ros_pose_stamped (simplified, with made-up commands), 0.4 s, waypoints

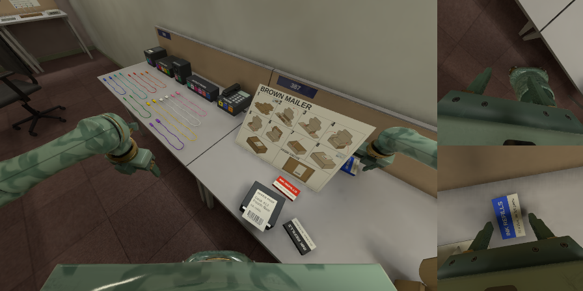R 492 -605 786, 17 -14 -97, -65 -76 0, 76. L 390 248 901, 9 0 -100, -18 -98 -2, 76. Base. Head 0 52. Camera 151 0 1343, 62 0 -78, 0 -100 0
right_pose: {position: {x: 0.4920, y: -0.6045, z: 0.7862}, orientation: {x: 0.933, y: -0.342, z: 0.106, w: 0.037}}
right_gripper: {position: 0.0757}
left_pose: {position: {x: 0.3902, y: 0.2482, z: 0.9013}, orientation: {x: -0.995, y: 0.093, z: -0.044, w: 0.004}}
left_gripper: {position: 0.0759}
base: {forward: 0.0000, left: 0.0000, turn_left: 0.000}
head: {pan: -0.001, tilt: 0.901}

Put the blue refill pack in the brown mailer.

right_pose: {position: {x: 0.4951, y: -0.6064, z: 0.7665}, orientation: {x: 0.933, y: -0.342, z: 0.107, w: 0.038}}
left_pose: {position: {x: 0.3902, y: 0.2482, z: 0.9014}, orientation: {x: -0.995, y: 0.093, z: -0.044, w: 0.004}}
base: {forward: -0.0001, left: 0.0000, turn_left: 0.000}
